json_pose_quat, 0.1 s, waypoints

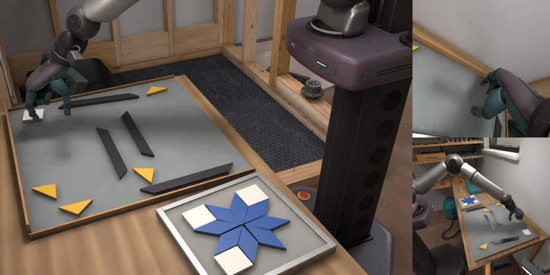R 743 -162 71, -3 0 -100, 99 -16 -3, 38, tips 15 10 124, 15 83 126, 7 44 74, -10 40 66, -21 39 59. Base. Camera 794 858 650, -34 -75 -57, -91 41 0
{"arm": {"position": [0.743, -0.162, 0.071], "rotation": [0.010, -0.762, -0.647, 0.010], "gripper": 0.038, "thumb": [0.015, 0.010, 0.124], "index": [0.015, 0.083, 0.126], "middle": [0.007, 0.044, 0.074], "ring": [-0.010, 0.040, 0.066], "little": [-0.021, 0.039, 0.059]}, "base": [0.000, 0.000, 0.000]}

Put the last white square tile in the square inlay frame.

{"arm": {"position": [0.760, -0.207, 0.071], "rotation": [0.012, -0.756, -0.654, 0.010], "thumb": [0.014, 0.009, 0.124], "index": [0.015, 0.084, 0.126], "middle": [0.007, 0.044, 0.073]}, "base": [0.000, 0.001, 0.000]}
